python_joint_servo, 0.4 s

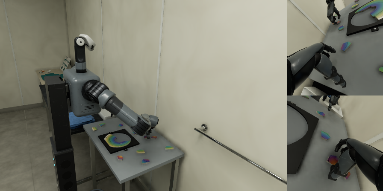R joints 37 47 -66 97 68 -38 -21, 515 -77 20, 0 0 -100, 34 94 0, 31, tips 17 14 109, 27 79 110, 6 44 75, -13 40 66. L joints 23 88 -65 118 88 -18 -30, 424 299 48, 0 0 -100, -58 81 0, 71, tips 17 13 122, 29 -105 124, 6 -44 75, -13 -40 67. Torso joints 805. Base. Camera -241 -1179 854, 51 79 -34, 85 -53 4
right.servo_j([0.641, 0.825, -1.155, 1.695, 1.186, -0.661, -0.373])
right.gripper.move(0.031)
right.move_thumb(0.017, 0.014, 0.109)
right.move_index(0.027, 0.079, 0.110)
right.move_middle(0.006, 0.044, 0.075)
right.move_ring(-0.013, 0.040, 0.066)
left.servo_j([0.404, 1.532, -1.141, 2.053, 1.538, -0.307, -0.527])
left.gripper.move(0.071)
left.move_thumb(0.017, 0.013, 0.122)
left.move_index(0.029, -0.105, 0.124)
left.move_middle(0.006, -0.044, 0.075)
left.move_ring(-0.013, -0.040, 0.067)
torso.move(0.805)
base.move(0.000, 0.000, 0.000)

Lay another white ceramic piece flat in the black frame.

right.servo_j([0.637, 0.808, -1.161, 1.669, 1.186, -0.650, -0.388])
right.gripper.move(0.032)
right.move_ring(-0.013, 0.041, 0.065)
left.move_ring(-0.013, -0.040, 0.066)
